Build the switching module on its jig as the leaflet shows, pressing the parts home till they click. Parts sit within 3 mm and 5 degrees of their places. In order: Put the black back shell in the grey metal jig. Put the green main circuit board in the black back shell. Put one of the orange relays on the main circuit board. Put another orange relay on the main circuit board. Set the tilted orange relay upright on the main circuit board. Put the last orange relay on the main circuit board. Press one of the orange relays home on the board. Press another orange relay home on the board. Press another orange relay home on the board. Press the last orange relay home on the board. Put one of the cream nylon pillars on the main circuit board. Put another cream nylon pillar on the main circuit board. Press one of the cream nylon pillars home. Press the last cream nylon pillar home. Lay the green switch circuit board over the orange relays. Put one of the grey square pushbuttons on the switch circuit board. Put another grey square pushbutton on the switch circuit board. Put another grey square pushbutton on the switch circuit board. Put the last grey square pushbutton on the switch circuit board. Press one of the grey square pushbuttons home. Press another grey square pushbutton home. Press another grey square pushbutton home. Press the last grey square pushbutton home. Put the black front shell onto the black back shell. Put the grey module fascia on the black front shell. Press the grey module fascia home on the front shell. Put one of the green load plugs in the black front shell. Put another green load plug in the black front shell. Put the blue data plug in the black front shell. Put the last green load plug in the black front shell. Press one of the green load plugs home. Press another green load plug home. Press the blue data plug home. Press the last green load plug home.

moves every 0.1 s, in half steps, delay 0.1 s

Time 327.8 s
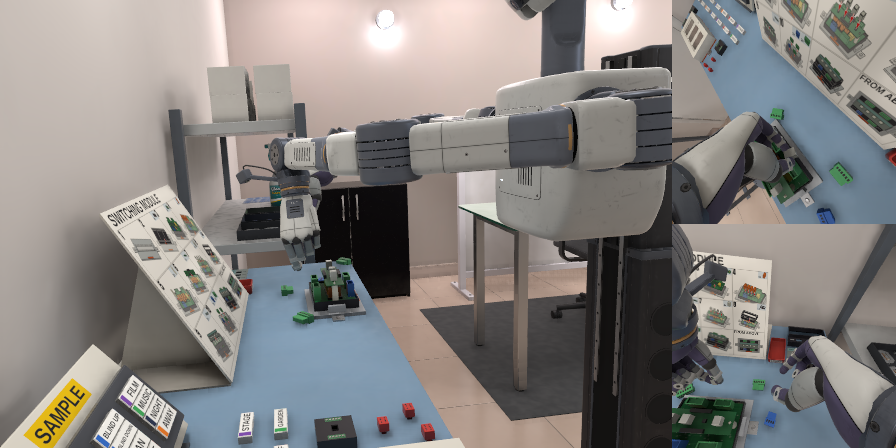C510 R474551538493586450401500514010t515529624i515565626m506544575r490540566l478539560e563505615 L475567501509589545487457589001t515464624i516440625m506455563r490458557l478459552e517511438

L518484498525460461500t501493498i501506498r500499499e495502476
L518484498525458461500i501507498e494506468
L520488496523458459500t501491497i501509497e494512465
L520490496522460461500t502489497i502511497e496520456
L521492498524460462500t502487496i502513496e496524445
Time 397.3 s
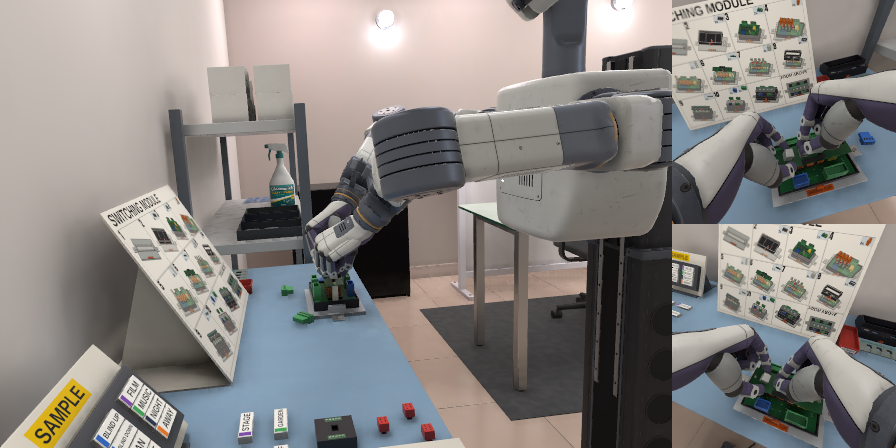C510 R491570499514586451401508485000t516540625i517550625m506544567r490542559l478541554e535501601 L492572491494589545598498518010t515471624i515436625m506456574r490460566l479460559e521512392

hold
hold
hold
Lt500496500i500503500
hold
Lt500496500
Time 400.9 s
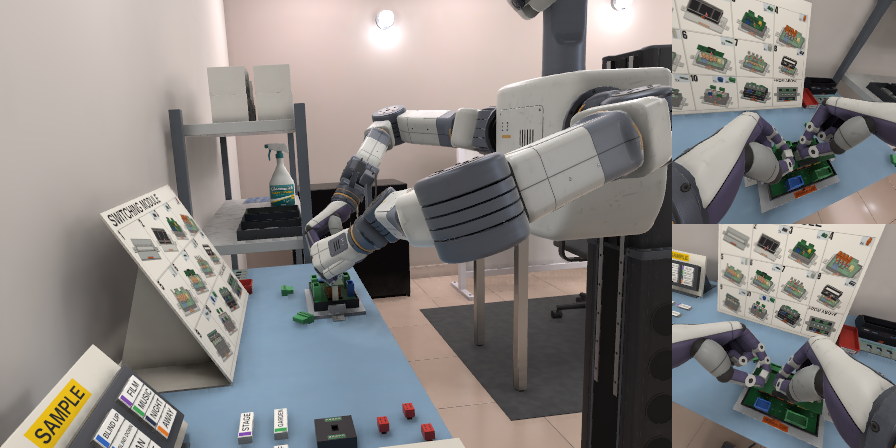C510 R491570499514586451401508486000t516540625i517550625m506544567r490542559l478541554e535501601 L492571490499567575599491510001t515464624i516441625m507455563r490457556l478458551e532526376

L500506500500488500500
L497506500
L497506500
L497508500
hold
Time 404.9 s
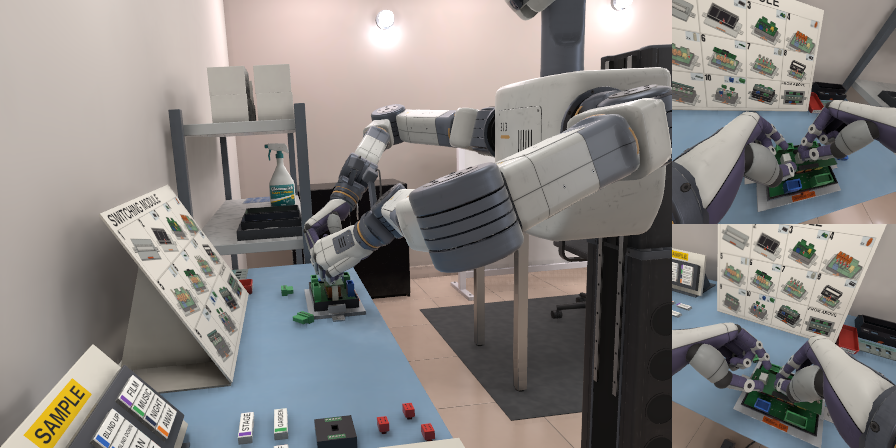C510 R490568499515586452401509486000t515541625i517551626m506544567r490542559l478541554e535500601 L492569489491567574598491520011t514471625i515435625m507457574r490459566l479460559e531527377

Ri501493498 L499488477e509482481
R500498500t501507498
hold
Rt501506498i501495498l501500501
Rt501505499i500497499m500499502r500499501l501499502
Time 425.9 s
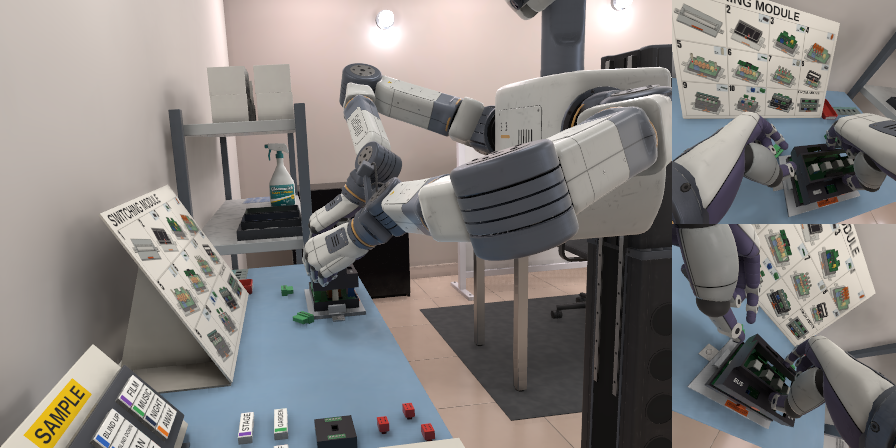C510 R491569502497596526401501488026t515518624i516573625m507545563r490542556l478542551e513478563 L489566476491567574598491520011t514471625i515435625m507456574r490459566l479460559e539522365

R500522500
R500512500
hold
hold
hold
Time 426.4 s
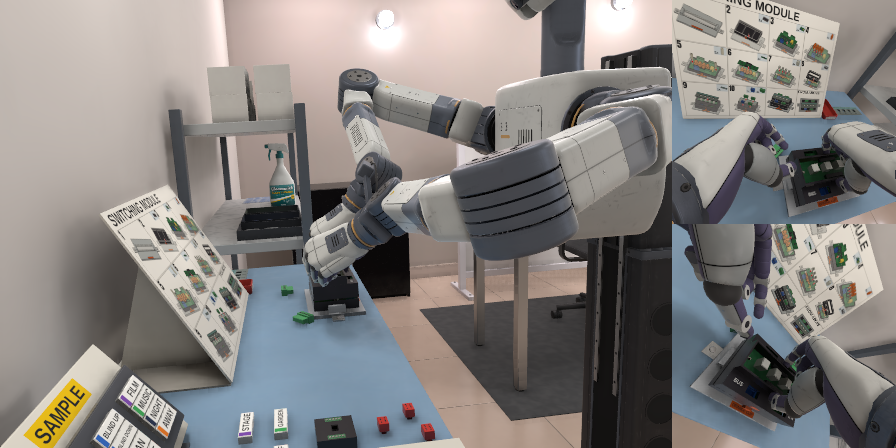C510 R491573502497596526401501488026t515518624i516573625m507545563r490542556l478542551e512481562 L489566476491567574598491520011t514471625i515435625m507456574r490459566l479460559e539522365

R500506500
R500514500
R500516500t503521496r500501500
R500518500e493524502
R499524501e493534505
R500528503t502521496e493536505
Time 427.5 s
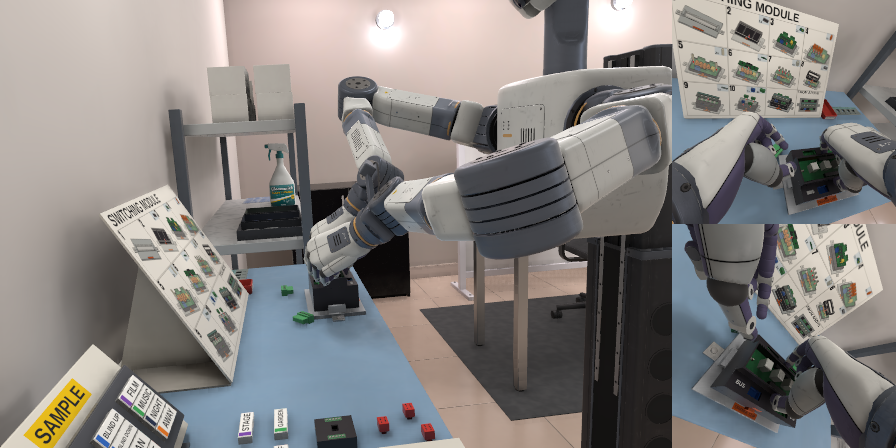C510 R491574501496596527401499489026t513518624i514573625m507545563r490543556l478542551e510486563 L490566476491567574598491520011t514471625i515435625m507456574r490459566l479460559e539522365

R499522504
R500512503
R501502501
R500494500
R501492499
hold
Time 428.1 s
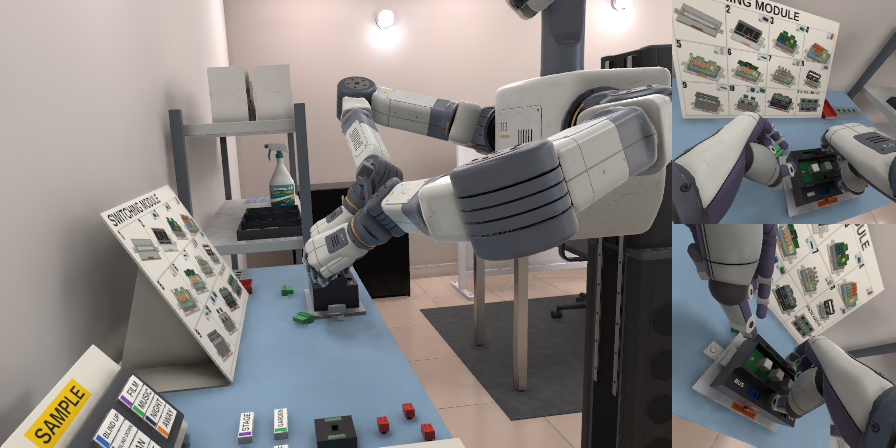C510 R491574501497596527401500489026t514518624i515573625m507545563r490543556l478542551e511485563 L489566476491567574598491520011t514471625i515435625m507456574r490459566l479460559e539522365

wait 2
R500498500t500510498i501489498
Rt499500500i500499500
Rt500498500i500502500
Rt500496500i500504500
R501496501t500495500i500506500m500499503r500499502l500499501
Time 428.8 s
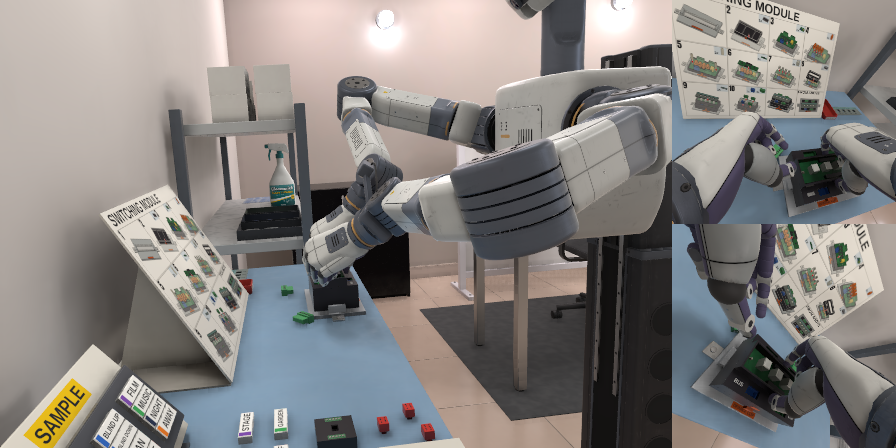C510 R491574501497596527401500488029t514516624i515576625m507545563r490543556l478542551e511485563 L489566475491567574598491520011t514471625i515435625m507456574r490459566l479460559e539522365

R501492501i500506500m500500506r500500504l500499504
R500486500i500503500m500500506r500499504l500499503
R500482500i500501500m500500506r500497504l501499505
R500482500t501500500m500500505r500498504
R500486500m500499505r500498504l500500503
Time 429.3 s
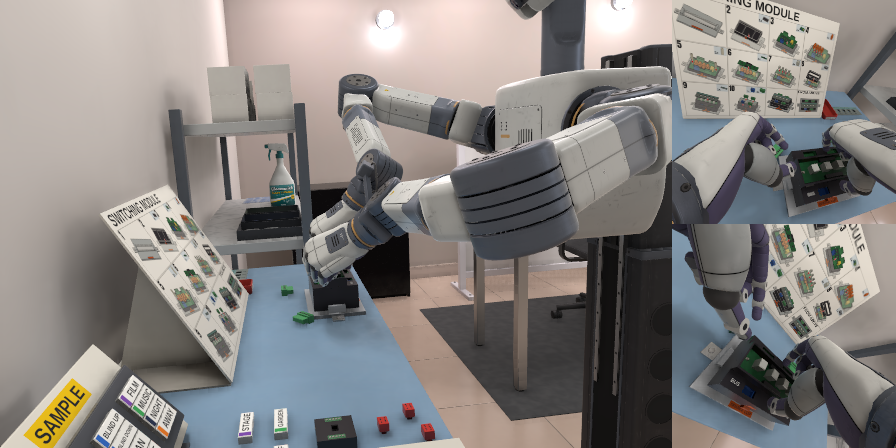C510 R491571502497596527401500488036t514512624i515581625m507544569r490541561l478540555e512483564 L489566476491567574598491520011t514471625i515435625m507456574r490459566l479460559e539522365

R500492500r500500502l500500502
Rr500500502
Rr500500502
Rr500500502l501500501
hold
Rt500498501i500504501
Rt500490501i500512501
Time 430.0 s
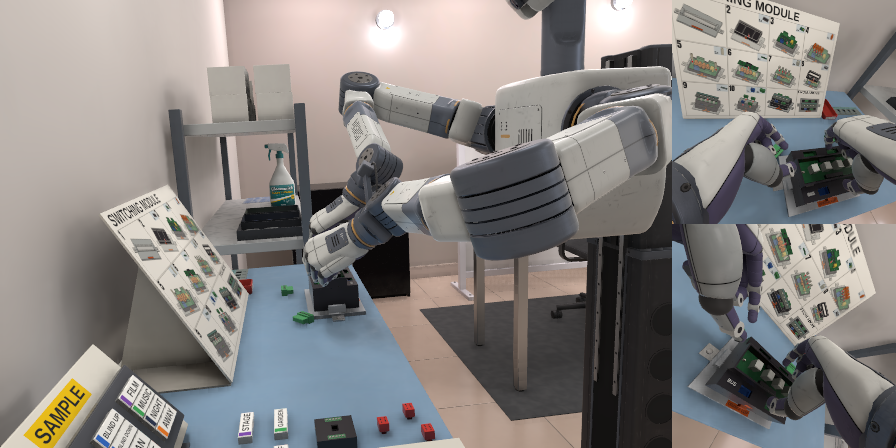C510 R491569502497596527401500488036t515512624i515582626m506543574r490540566l479540559e512482565 L489566476491567574598491520011t514471625i515435625m507456574r490459566l479460559e539522365

Rt500482500i500519499
Rt500480498i500519497l500499500
Rt500485498
Ri500506499
hold
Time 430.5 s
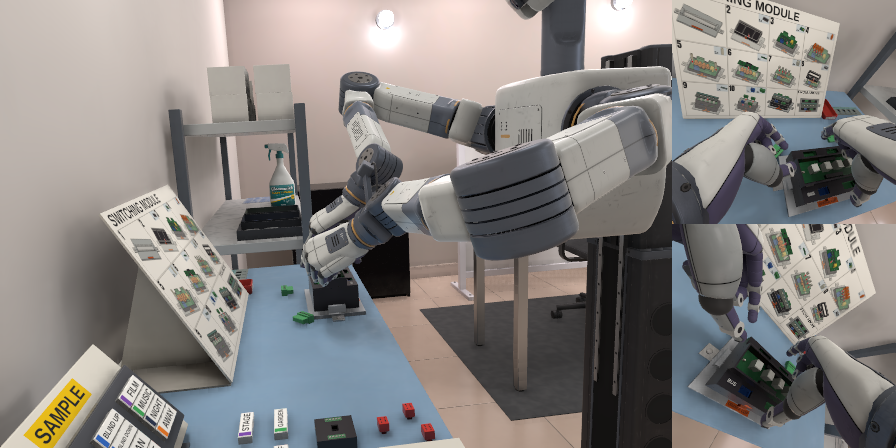C510 R491569502497596527401500488069t515489623i515604624m506543574r490540566l479539559e512482565 L489566476491567574598491520011t514471625i515435625m507456574r490459566l479460559e539522365

hold
hold
R486476512497500500500t500510501i500495501
R472452525496500499500t500516501i500489502
R450452546493500499500t500515499i500487501
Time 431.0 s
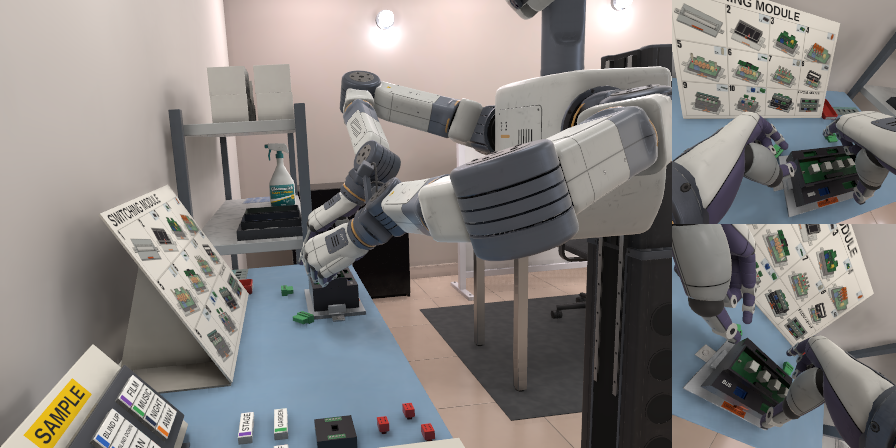C510 R488564504497597526401500488060t515497624i515600625m506543574r490540566l478539559e515480570 L489566475491566574598491520011t514471625i515435625m507456574r490459566l479460559e539522365

R435470563492500500500t500511494i500487495
R424486572490500499500t500511486i500489490
R419498575490500499500t501510486i501488485e542540573
R419506575490500499500t500506498i500495498m500500499r500501499e536546562
R420514576490500499500t500500499i500498495m500501500r500501500
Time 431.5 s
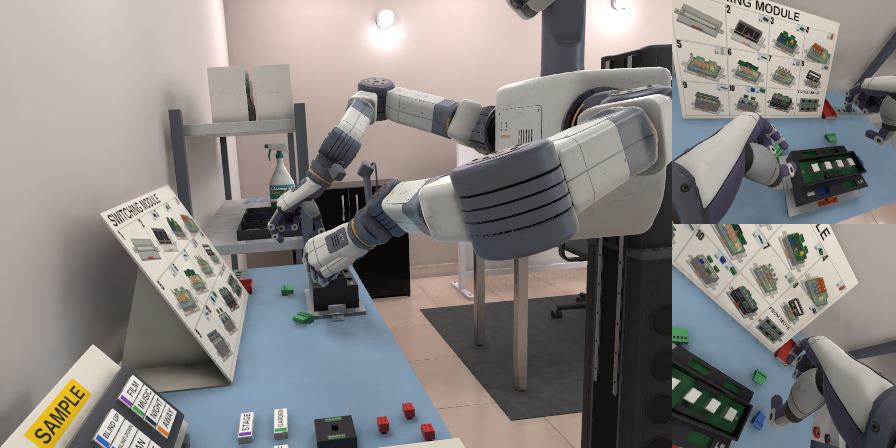C510 R469561521499598517401501488032t516515612i516580613m506543574r490540566l479539559e526486588 L489566476491567574598491520011t514471625i515435625m507456574r490459566l479460559e539522365

R420518576489500501500t498501496i500499494
R420524576490500502500t500500494
R423528573492500500500
R423532570492500500500t501500498
R421540572490500499500e496536504
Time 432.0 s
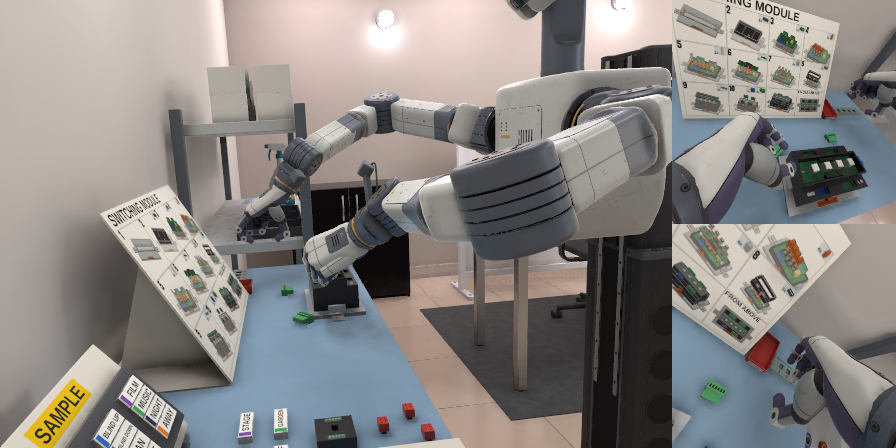C510 R448567540500600509401501488031t515515608i516579607m506544574r490541566l479539559e529493594 L489566476491567574598491520011t514471625i515435625m507456574r490459566l479460559e539522365

R426544570490500499500e490542499
R432552566492500500500e485538492
R440558554493500502500
R455564540496500502500
R470560524496500502500
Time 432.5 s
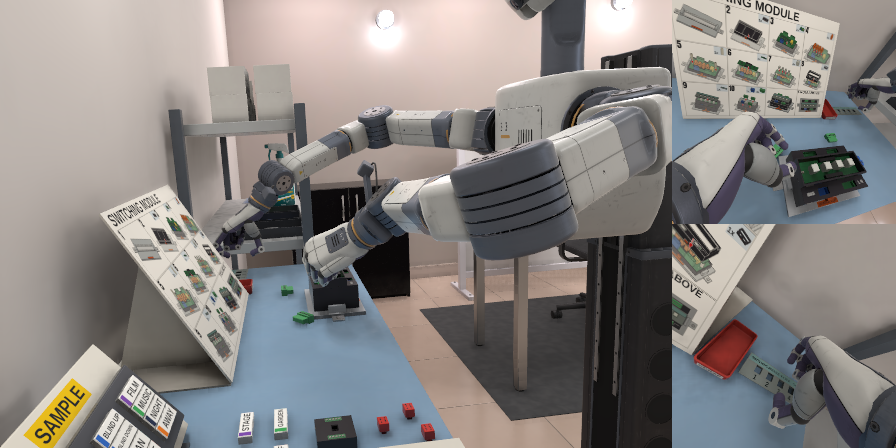C510 R431581555501600502401501488031t516515607i516579607m506544574r490541566l479539559e524503591 L489566476491567574598491520011t514471625i515435625m507456574r490459566l479460559e539522365

R486538512
hold
hold
hold
hold
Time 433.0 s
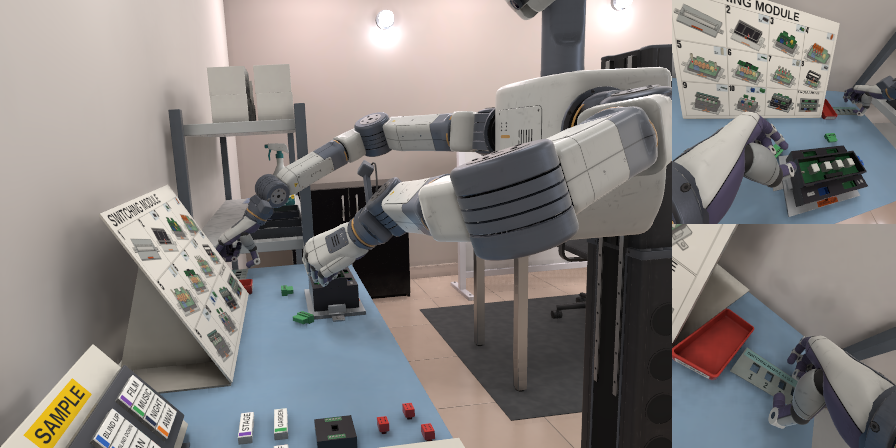C510 R429586556500600501401500488031t516515607i516579607m506544574r490541566l479539559e523506590 L489566475491567574598491520011t514471625i515435625m507456574r490459566l479460559e539522365

hold
R500512500
R501522499
R501528499
R500526500
R500524500
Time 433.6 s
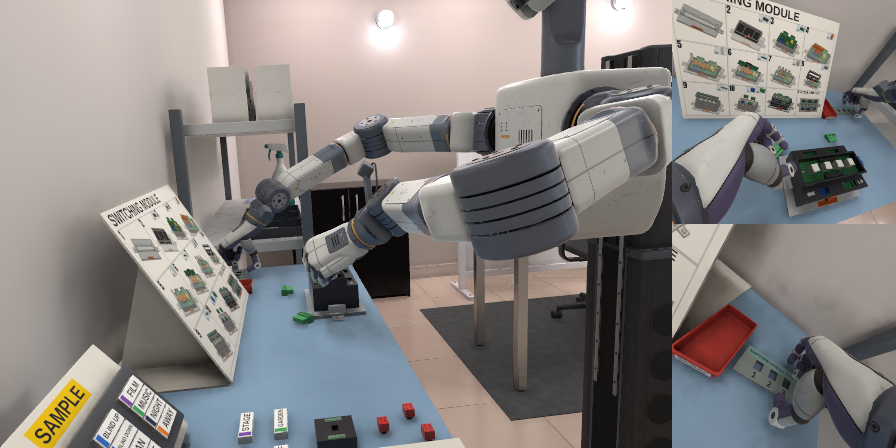C510 R429590556500600501401500488031t516515607i516579607m506544574r490541566l479539559e523508589 L489566476491567574598491520011t514471625i515435625m507456574r490459566l479460559e539522365

R499518499
R501512499
hold
R500504500
hold
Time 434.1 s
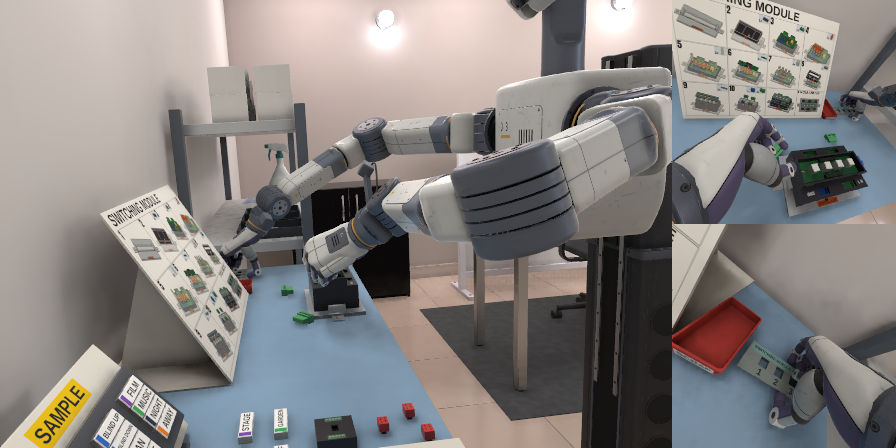C510 R429593556500600501401500488031t515516607i516579607m506544574r490541566l479539559e522509589 L489566475491567574598491520011t514471625i515435625m507456574r490459566l479460559e539522365

Rt501504499i500495500
Ri501495500
Rt501505499i501495500
Rt500501500i500499500
Rt500503500i500497500m500499499r500500499l500500499
Rt500505499i500495499m500500497r500500497l501500497
R501498499t500506499i501494499
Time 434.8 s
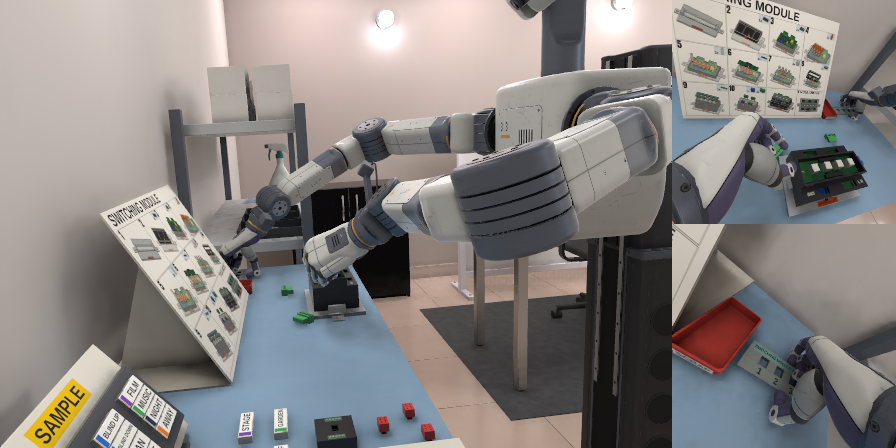C510 R429594556500600501401500488026t516519606i516576607m506544573r490541565l478539558e522510589 L489566475491567574598491520011t514471625i515435625m507456574r490459566l479460559e539522365

R506476497t501507499i501493499m500500497r500500497l501501497
R511450491m500500497r500500497l501501497
R526432475i501493498m500500497
R546430458499500499500t500506499m500500497r500500497l500500498
R562434443m500500497r500500497l500500498e531458525
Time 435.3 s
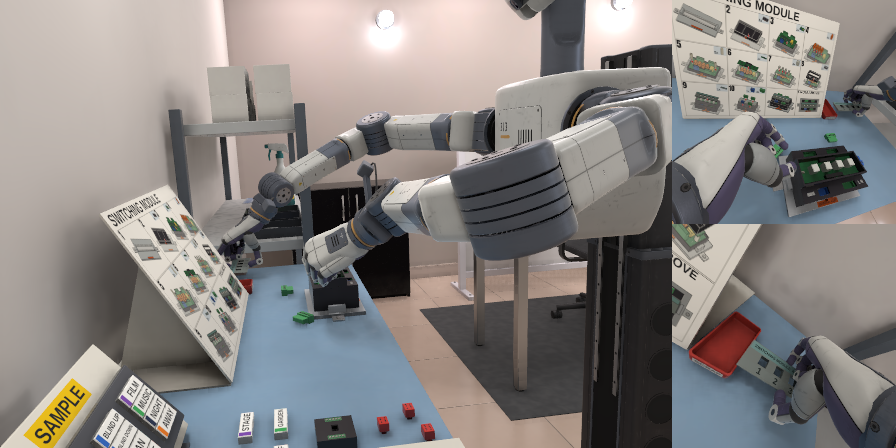C510 R435582551500600500401500488026t516519607i516575607m507544568r490540561l479540554e526504593 L489566476491567574598491520011t514471625i515435625m507456574r490459566l479460559e539522365

R572440436 Le497494503
R577448430m500500497r500501497l500501498
R580456427
R581464425m500500497
R583468424
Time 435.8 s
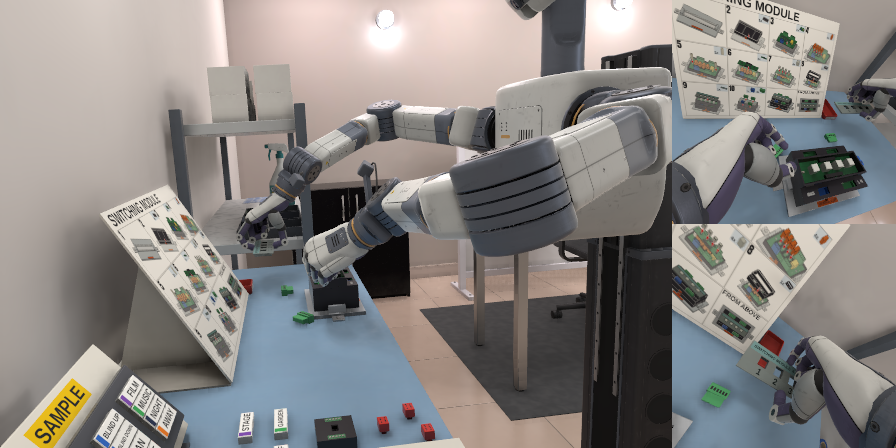C510 R453569535500600500401500488025t516519607i516575607m507544565r490541557l479541552e531497597 L489566476491567574598491520011t514471625i515435625m507456574r490459566l479460559e539521365

R583474424m500501498r500501499l500501499
R584478422
R585486421
R585492421
R581506425e463488461
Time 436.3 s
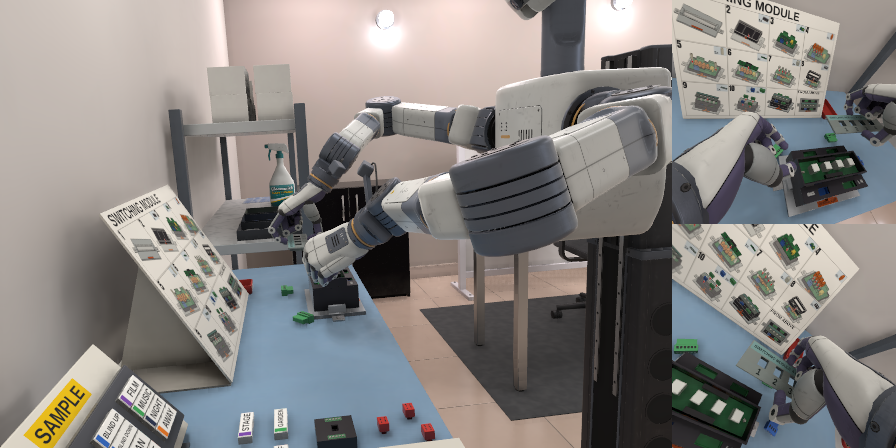C510 R478563514500600500401500488026t516519607i516575607m507545563r490542556l478542551e528494594 L489566476491567574598491520011t514471625i515435625m507456574r490459566l479460559e539521365

R576518431e458492454
R558536448
R535546467
R518534484
R507514495
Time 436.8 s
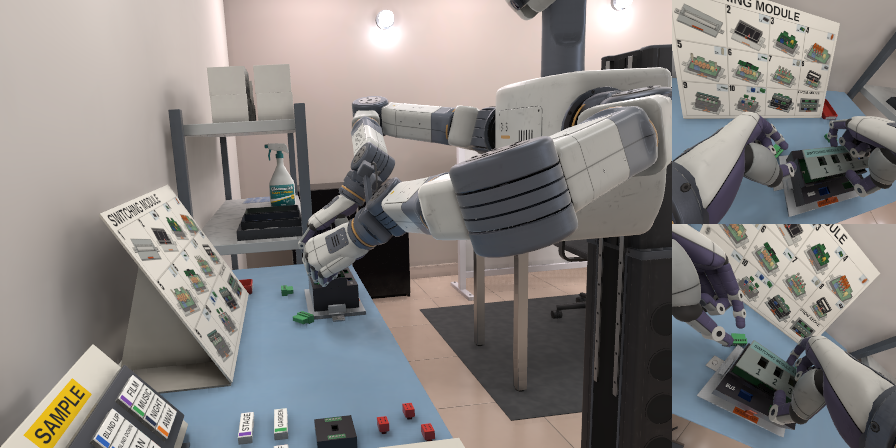C510 R491571502500600500401500488026t516519607i516575607m507545562r490542556l478542551e520496584 L489566476491567574598491520011t514471625i515435625m507456574r490459566l479460559e539521365

hold
R500500500
hold
R497500500501500496500
R499502501501500493500
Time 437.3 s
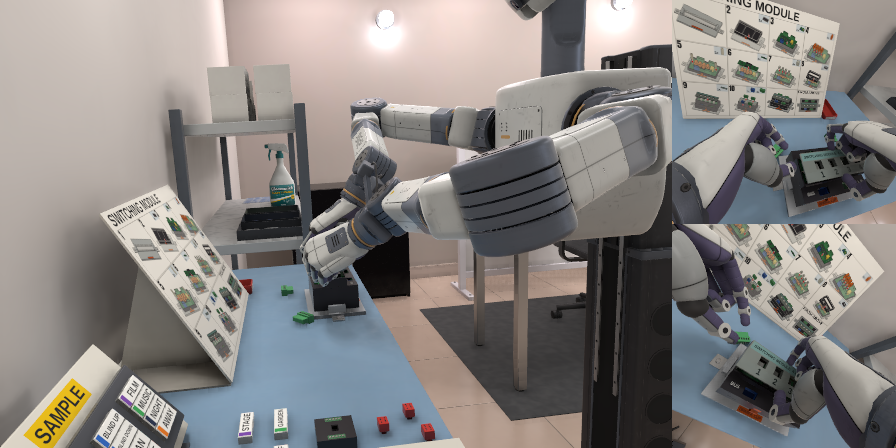C510 R491571502501600500401501488026t516519607i516575607m507545562r490542556l478542551e520496584 L489566476491567574598491520011t514471625i515435625m507456574r490459566l479460559e539521365

R499504501
R501506501501500499500
R500508500
R500508500
R499506501
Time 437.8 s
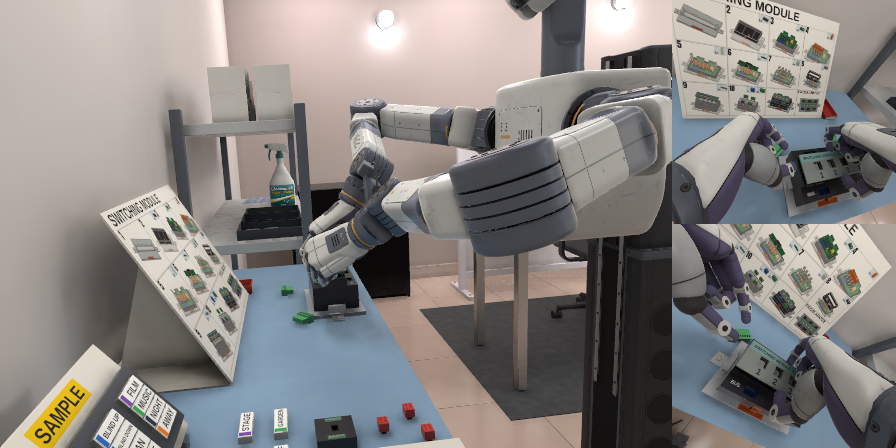C510 R491573502503600501401503488026t516519607i516575607m507545562r490542556l478542551e519496584 L489566476491567574598491520011t514471625i515435625m507456574r490459566l479460559e539521365

R499504501
R500504500
R500506500
R500506500
R500506500
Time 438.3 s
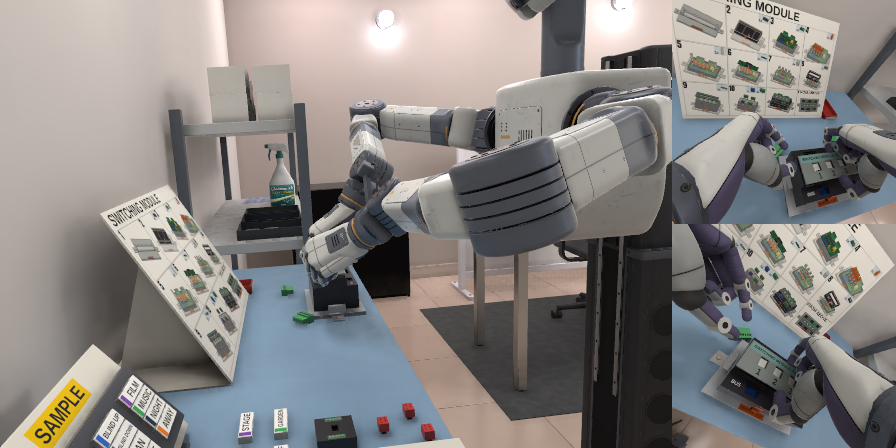C510 R491574502503600501401503488026t516519607i516575607m507545562r490542556l478542551e519497584 L489566476491567574598491520011t514471625i515435625m507456574r490459566l479460559e539521365

hold
hold
hold
Rt500503499i500497499 Lt501494499i500503500r500500499
Rt500500499i500499500 Lt503479493i503518494m500500498r500500498l500500499
Rt499498500i500502500 Lt501492498i501506499m499500500r500500499l500501500
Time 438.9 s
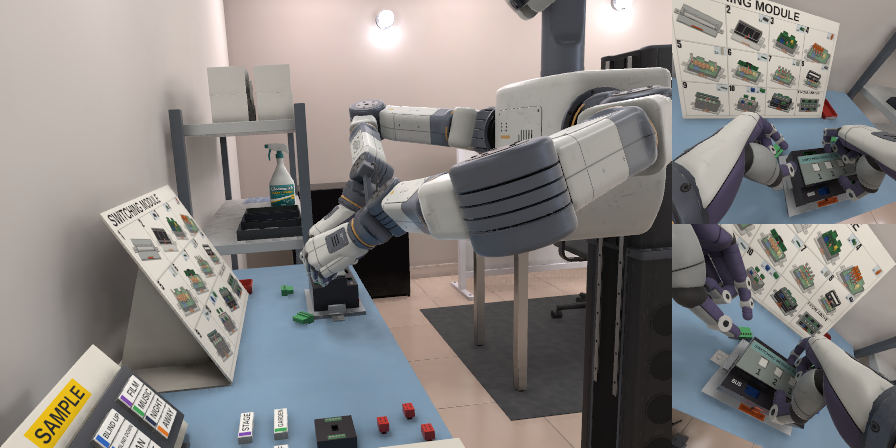C510 R491575502503600501401503488026t516519607i516575607m507545562r490542556l478542551e519497584 L489566476491567574598491520007t515468624i515436625m507456574r490459566l479460559e539521365

Rt499496503i499504502 Lt502480492i503519492m500500498r500500498l500500499
Rt499496503i499504502 Lt499507502i499494502m500500501r500501500l500500501
Ri499503502m500500501r500500501l500500501 Lt500495498i501506498m500500498r500500498l500500499
Rt500498501m500499505r500500503l500499503 Lt499511503i499491503m500500502r500500502l500500501
Rm500499506r500499504l501497504 Lt499509503i499493503
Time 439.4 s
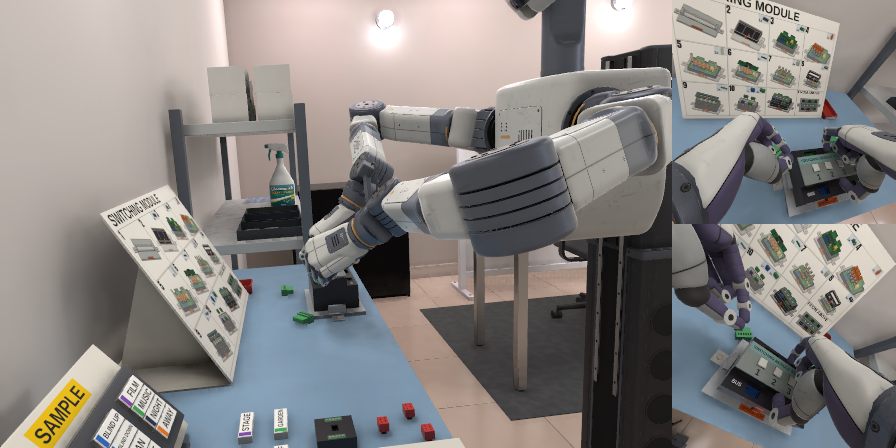C510 R491575502503600501401503488033t515514609i515580610m507545563r490542557l478542551e519497584 L489566476491567574598491520000t516459621i517446622m506456572r490460564l478461558e539521365

Ri500500501m500500506r500498507l500499504
Rm500500506l500499502 Li499497501
R500498500m500500505r500499504l500500502
R500492500m500499504r500500502
R500486500r500500502l501500502
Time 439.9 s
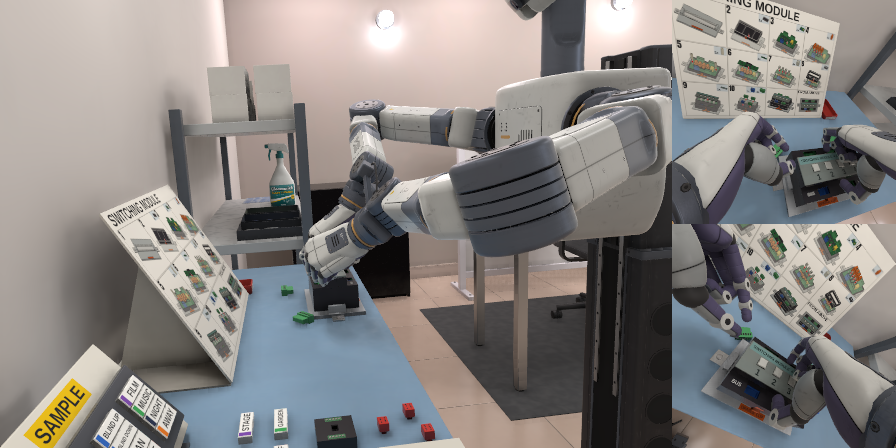C510 R491575502503600501401503488034t515513610i515580611m507544573r491540564l478539556e519497584 L489566476491567574598491520006t515468624i515438625m507456574r490460566l478461559e539521365

R500480500
R499464504497500500500l500500502 L500490508493502499500
R494442513494502500500l500500502 L501470525479502500500
R485428535486506501500 L502460545463504499500
R476426562477512501500 L504468558453506498500
